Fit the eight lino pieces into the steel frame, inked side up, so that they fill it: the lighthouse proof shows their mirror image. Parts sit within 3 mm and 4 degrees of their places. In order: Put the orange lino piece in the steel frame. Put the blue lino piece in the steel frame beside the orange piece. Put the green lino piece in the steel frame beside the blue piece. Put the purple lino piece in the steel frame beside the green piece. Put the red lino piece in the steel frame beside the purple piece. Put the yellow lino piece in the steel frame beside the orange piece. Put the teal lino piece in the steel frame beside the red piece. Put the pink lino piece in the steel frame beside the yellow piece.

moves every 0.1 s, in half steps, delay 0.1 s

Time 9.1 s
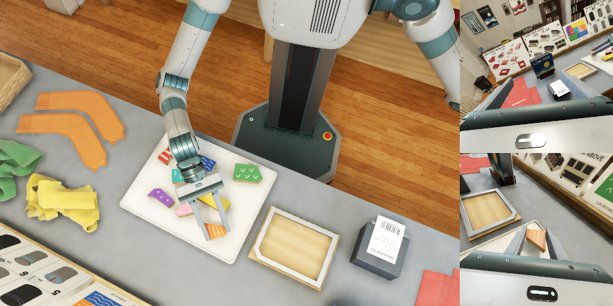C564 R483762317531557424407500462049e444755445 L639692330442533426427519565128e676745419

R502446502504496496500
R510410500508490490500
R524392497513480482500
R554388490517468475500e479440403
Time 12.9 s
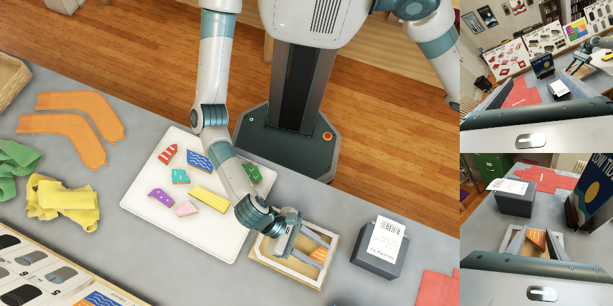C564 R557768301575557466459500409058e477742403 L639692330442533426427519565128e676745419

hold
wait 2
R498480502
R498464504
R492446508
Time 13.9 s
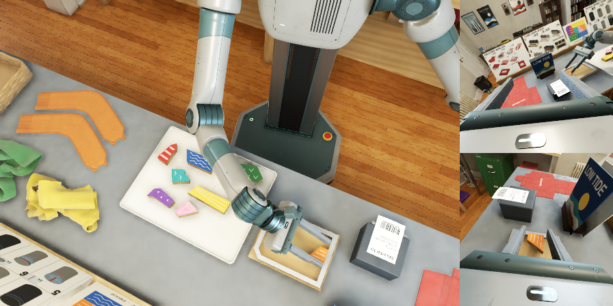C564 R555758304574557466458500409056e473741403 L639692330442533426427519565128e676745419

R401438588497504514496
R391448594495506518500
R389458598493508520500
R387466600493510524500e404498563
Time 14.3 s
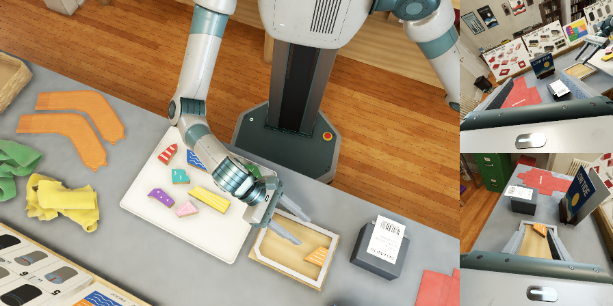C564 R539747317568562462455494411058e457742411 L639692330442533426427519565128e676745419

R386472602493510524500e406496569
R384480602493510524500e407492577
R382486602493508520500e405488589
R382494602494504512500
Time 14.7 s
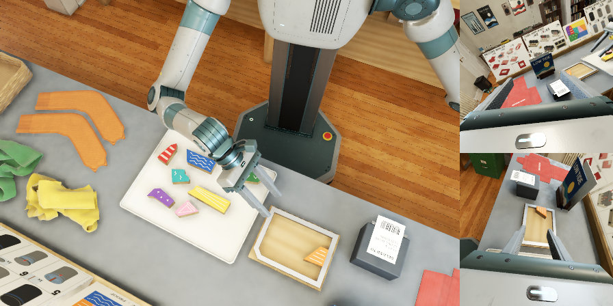C564 R519741334556569454451483415058e441742423 L639692330442533426427519565128e676745419

R382498602
R383506600500498496500
R385512600504496488500
R387520598507492480500e422464659
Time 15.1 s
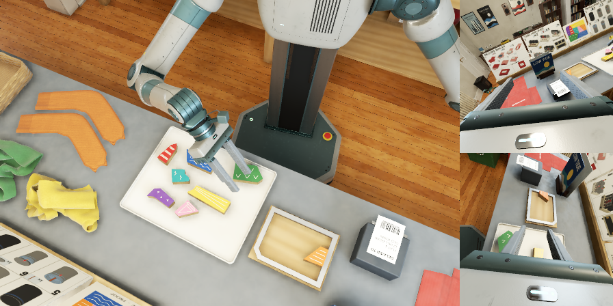C564 R499741351551570451450478416058e424739444 L639692330442533426427519565128e676745419

R389526596511490474500e434458658
R391534594511488470500e451458650
R395544590511490470500e467462633
R411552577509492476500
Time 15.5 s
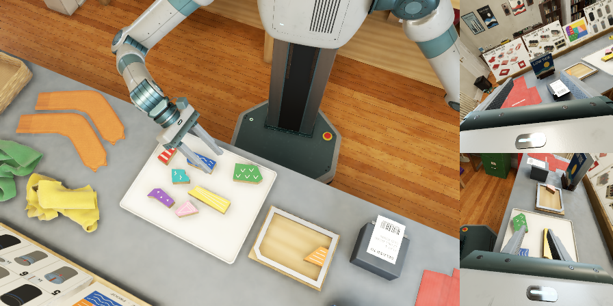C564 R480745368563565457452489413058e411732472 L639692330442533426427519565128e676745419

R430556561507494482500
R455552540
R475546523504496494500
R490528510502498498500
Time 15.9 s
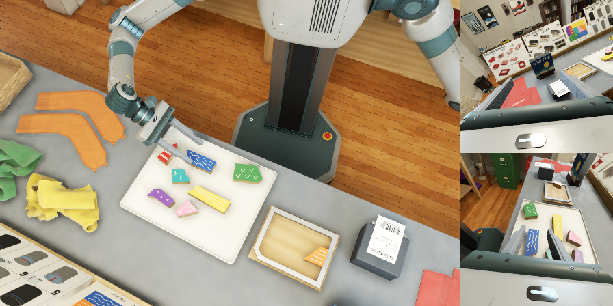C564 R466755379573558463455499411058e409729488 L639692330442533426427519565128e676745419

hold
hold
hold
hold
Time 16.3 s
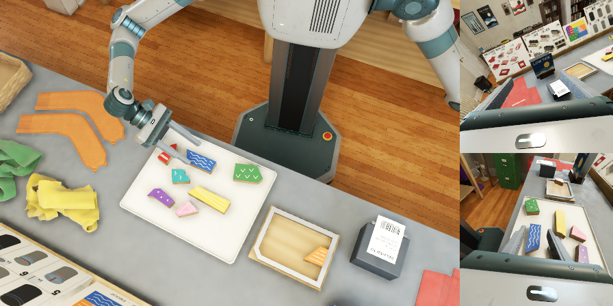C564 R465758380574557464456500410058e410729489 L639692330442533426427519565128e676745419

hold
hold
R502500502
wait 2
R518516495
R532534491500502500500
R532546491
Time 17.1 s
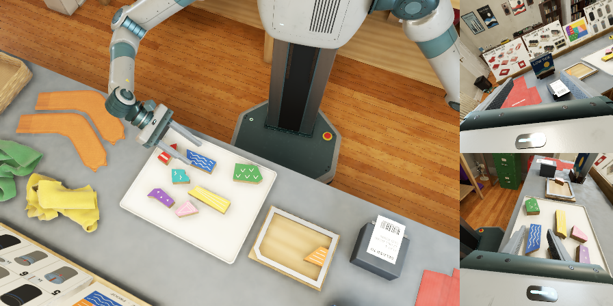C564 R466760380574557464456500410058e410730489 L639692330442533426427519565128e676745419

R520546495
R506540500
R502532502
R500520502
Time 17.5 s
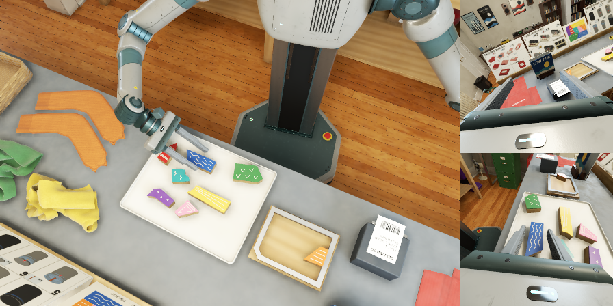C564 R470768379574557463455500411058e414735488 L639692330442533426427519565128e676745419

R500510502
hold
hold
hold
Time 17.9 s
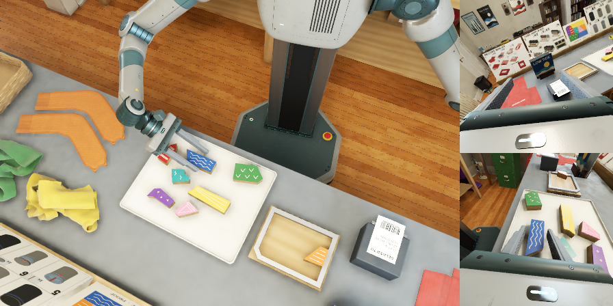C564 R470770379573557463455500411058e415736488 L639692330442533426427519565128e676745419

R500498502500500500473
hold
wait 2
R500492500
R500482500
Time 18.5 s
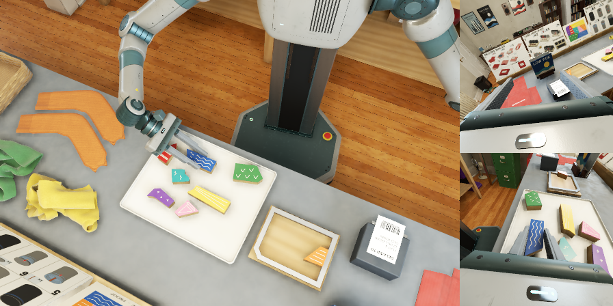C564 R470770379573557464455501411039e415736488 L639692330442533426427519565128e676745419

R500468502
R500456502
R500458504
R500472502
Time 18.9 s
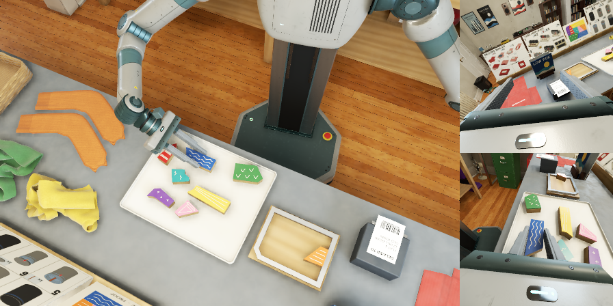C564 R470766378573557463455500411039e414734488 L639692330442533426427519565128e676745419

hold
R500496502498500500500
R500498502
hold
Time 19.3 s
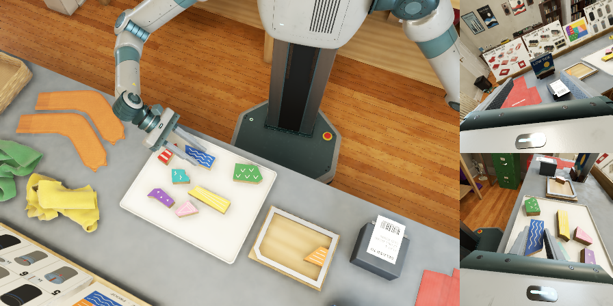C564 R469762378573557463455500411039e412733487 L639692330442533426427519565128e676745419

R500486502
R502464500
R506432496e483482483
R516400491500500502500e477476469
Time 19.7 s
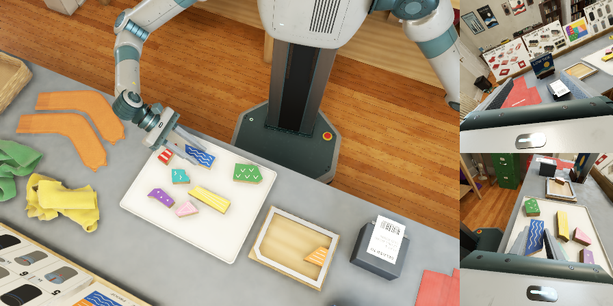C564 R470760379573557463455500411039e412732487 L639692330442533426427519565128e676745419

R525378483500500504500
R539366475
R549362466500500502500
R559364460502500502500
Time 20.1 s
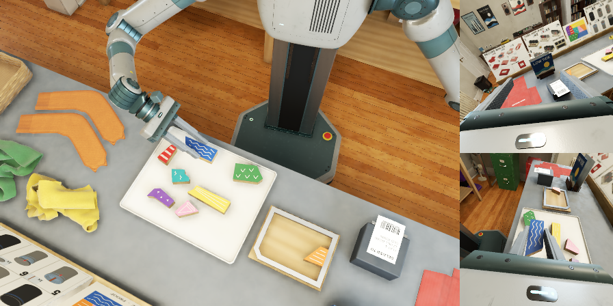C564 R473742376572559463455499411039e407727480 L639692330442533425427519565128e676745419

R566368454504498500500
R574374449508494498500
R582380443512492494500
R588388439516490493500
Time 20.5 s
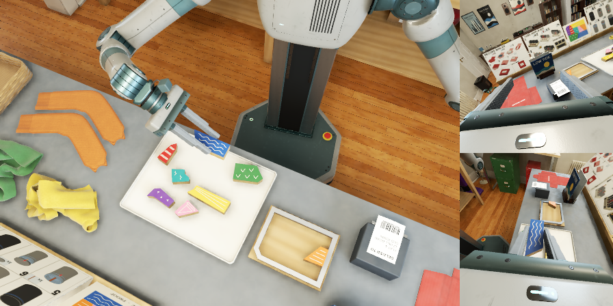C564 R484719368572561465456501410039e406722457 L639692330442533425427519565128e676745419

R594396435518490491500
R600404432518490491500
R606416428518492489500e580462341
R609430424516492489500
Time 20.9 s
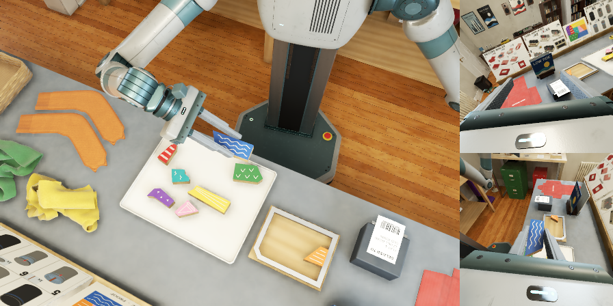C564 R500701356576560476462513409039e413715426 L639692330442533425427519565128e676745419

R615450418516492489500
R619472414514492492500
R619502416512492492500
R615532418510494494500
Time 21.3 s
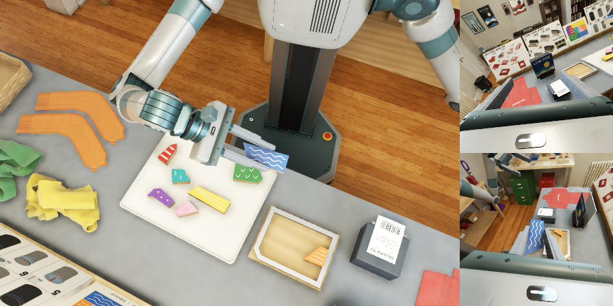C564 R520691342580558488468525408039e429708402 L639692330442533425427519565128e676745419

R605564424504500496500
R592590433496504498500
R578614443486508502500
R564630452480512505500e551576518
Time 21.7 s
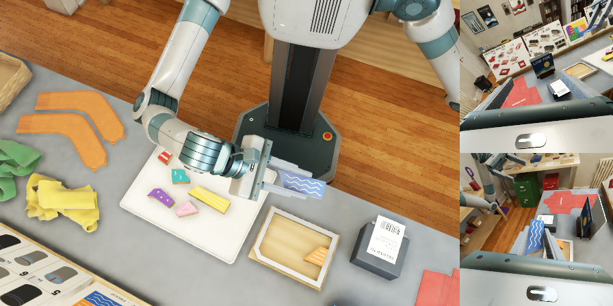C564 R539700328582556492471529409039e445710391 L639692330442533426427519565128e676745419

R551642462474514507500e541584533
R541648469472516509500e532590547
R531650477472516509500e524588555
R521652483474516509500e522586561
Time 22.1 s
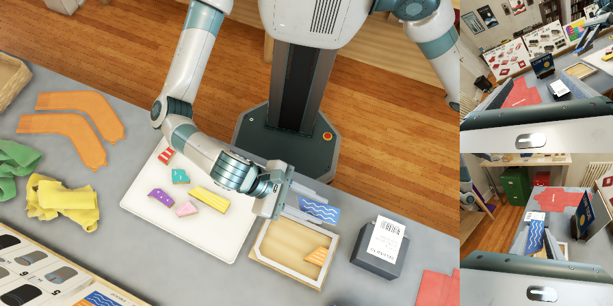C564 R550723320579558480464517408039e453723395 L639692330442533426427519565128e676745419

R514644490478514507500
R506630496482510507500
R502604500488506504500
R498576502
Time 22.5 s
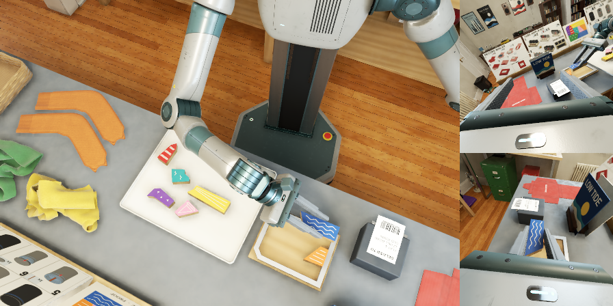C564 R554748317574558466457503410039e457737405 L639692330442533426427519565128e676745419

R498548502
R498524502
hold
hold
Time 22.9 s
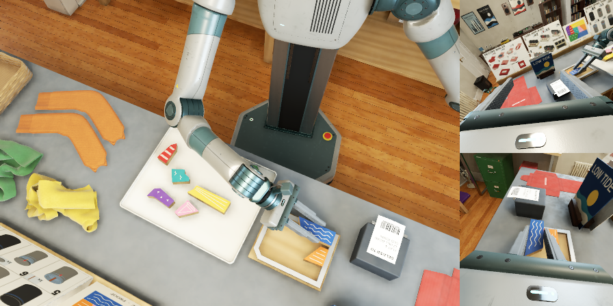C564 R554759317573557464456500410039e458741409 L639692330442533426427519565128e676745419

hold
hold
hold
R496496504
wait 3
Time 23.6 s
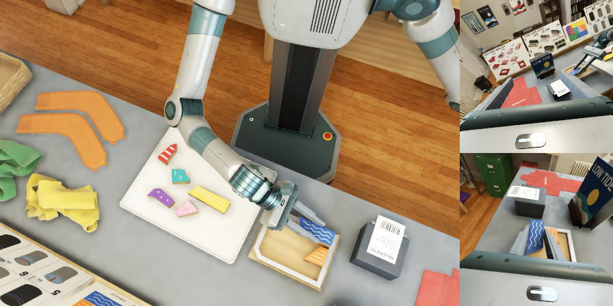C564 R554759317573558464455500410039e458741409 L639692330442533426427519565128e676745419

hold
R498500502
R498504502
R498508502
R498512504
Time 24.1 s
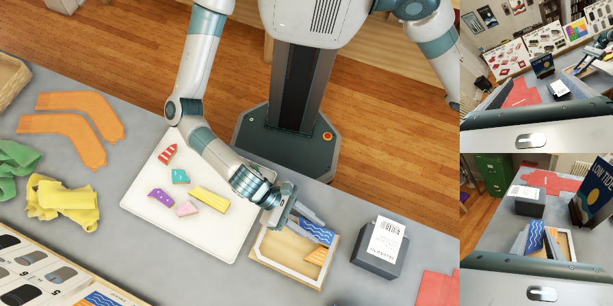C564 R554760317573558464456500410039e458741410 L639692330442533426427519565128e676745419

R498514504
R498514502
R498512498
R496510496
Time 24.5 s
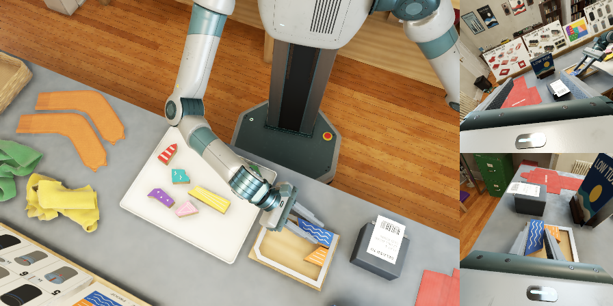C564 R553762317573558464456500410039e458742410 L639692330442533426427519565128e676745419

R496510496
R496510498
R498512502
R500512504
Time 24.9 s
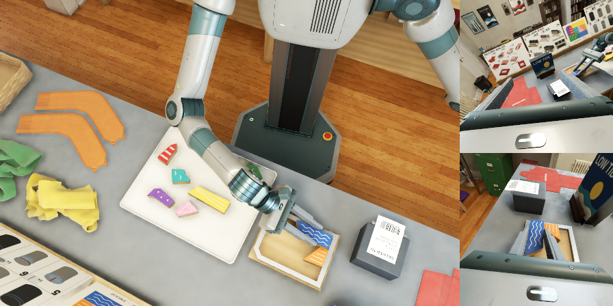C564 R553765316573558464456500410039e458742411 L639692330442533426427519565128e676745419

R502512504
R506512502
R506508502
R504506504
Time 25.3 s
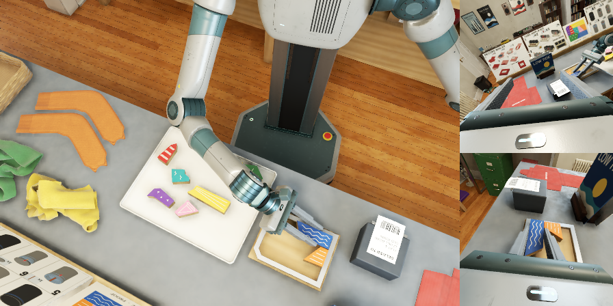C564 R554767316573558464456500410039e459743411 L639692330442533426427519565128e676745419

R500500504
hold
hold
R500498504500502500515
R500498504500502500507
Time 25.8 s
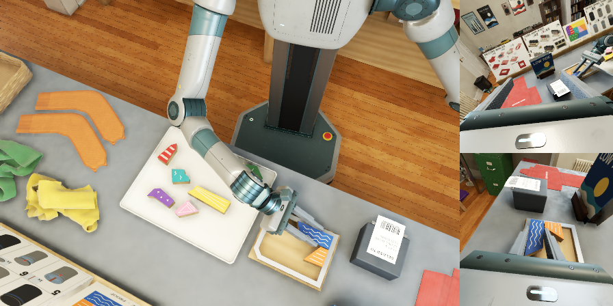C564 R554768316573558464456500410039e459743411 L639692330442533426427519565128e676745419

hold
hold
hold
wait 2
R498482502
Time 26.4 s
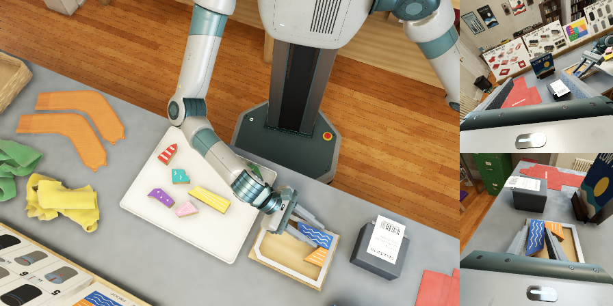C564 R554768316573558463455500411046e460744412 L639692330442533426427519565128e676745419

R496464504
R488452510498498500500
R477450525496498500500
R456452546490496502500
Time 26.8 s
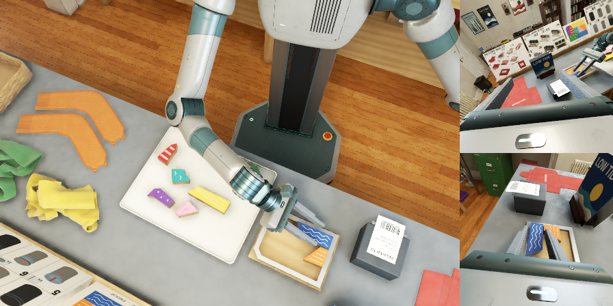C564 R553762317573558463455499411046e458742411 L639692330442533426427519565128e676745419

R436454568486496502526
R419460585480498507500e417508577
R411468597476498511500e411508593
R406476603477498515500
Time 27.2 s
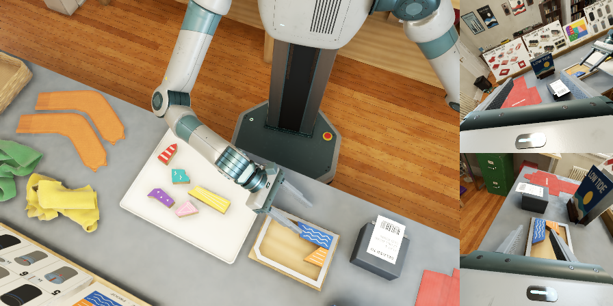C564 R542755328572556459456490411072e447742419 L639692330442533426427519565128e676745419

R402484606479496517500
R400494608493490514500
R400502608506482508500
R400512608522472497500
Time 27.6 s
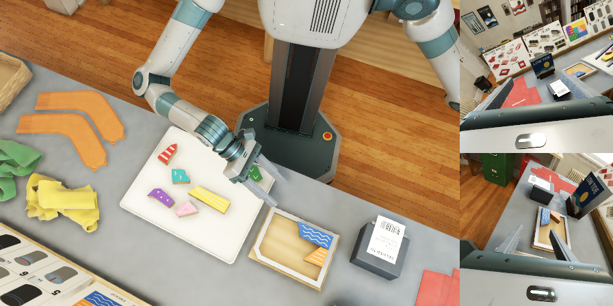C564 R525753346567558455461477411072e430741436 L639692330442533426427519565128e676745419

R402520604532466487500
R411526591531466483500
R427528575525472483500
R452532554516482487500
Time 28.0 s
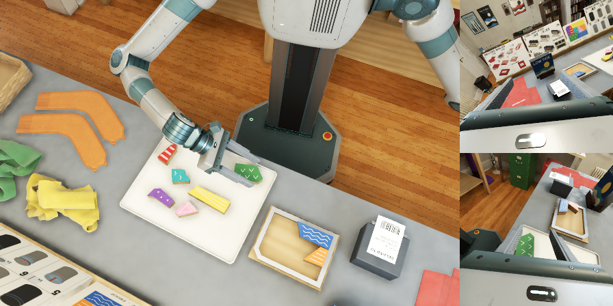C564 R509756363577560478477494403072e414731449 L639692330442533426427519565128e676745419

R469532535508490494500
R487522518
hold
R498502502
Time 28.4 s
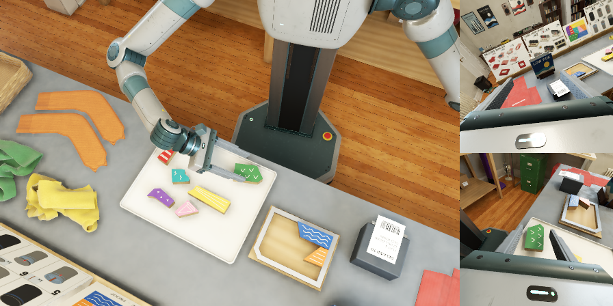C564 R504761369581557485483499402072e412729454 L639692330442533426427519565128e676745419

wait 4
R500500502
hold
R502500502
hold
hold
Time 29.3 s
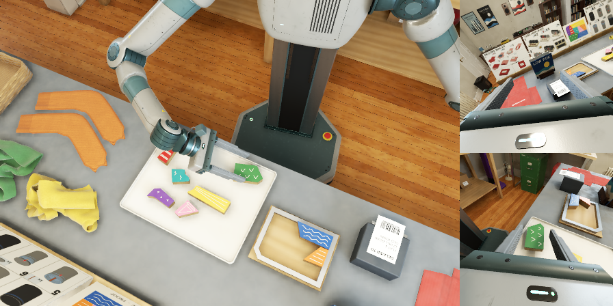C564 R504762369581557485483499402072e412729454 L639692330442533426427519565128e676745419

hold
R510508500502498498500
R518518499
R520528499
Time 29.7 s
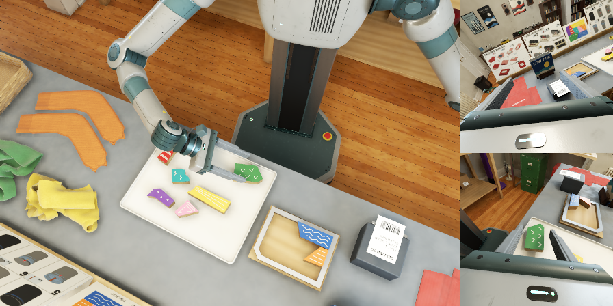C564 R505762368581557486483500401072e412730454 L639692330442533426427519565128e676745419

R512530500
R504530502
R500526502
R498518502
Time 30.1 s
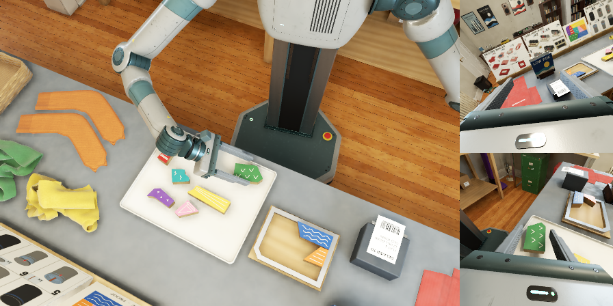C564 R507768368581557487484501401072e415733453 L639692330442533426427519565128e676745419

hold
hold
R500500502
R500500502500500500473
hold
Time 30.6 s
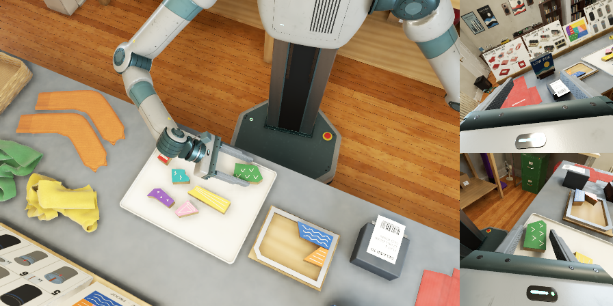C564 R507770368581557487484500401072e415734454 L639692330442533426427519565128e676745419

hold
hold
R500492502
R500482502
R500468502
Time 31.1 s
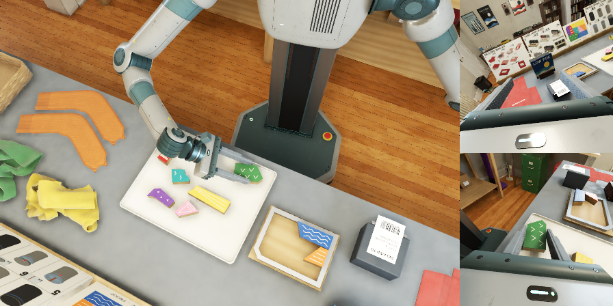C564 R507770368581557487484501401053e415734453 L639692330442533426427519565128e676745419

R498456502
R498456502
hold
hold
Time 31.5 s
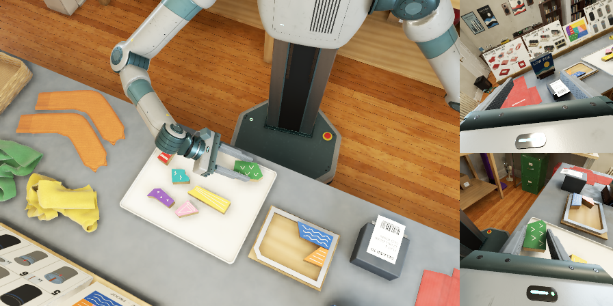C564 R507764368581557487483501401053e414731453 L639692330442533426427519565128e676745419

hold
hold
R510486488500502500500
R521474469500506502500
R538466439500512502500
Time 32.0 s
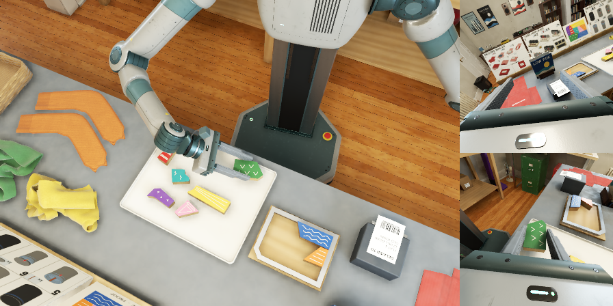C564 R507762368581557487483501401053e414731452 L639692330442533426427519565128e676745419

R549468416500516502500
R560474394498520502500
R568480384498524502500
R572486377498526500500
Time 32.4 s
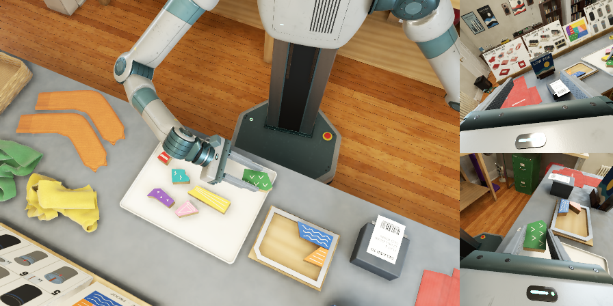C564 R515757354579558481476501403053e419732440 L639692330442533426427519565128e676745419

R572492379498526500500
R564502392498522500500
R553508408498520500500
R536516435498514500500
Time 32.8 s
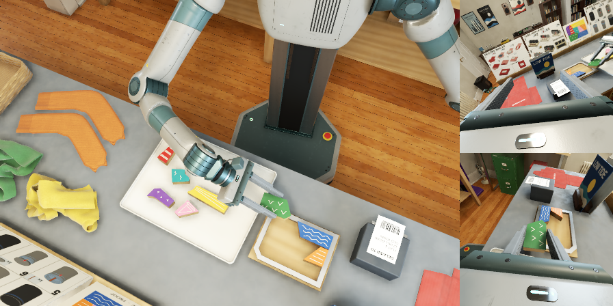C564 R527756333576558470462500407053e432735424 L639692330442533426427519565128e676745419

R522516457498510498500
R509512478
R504506492
hold
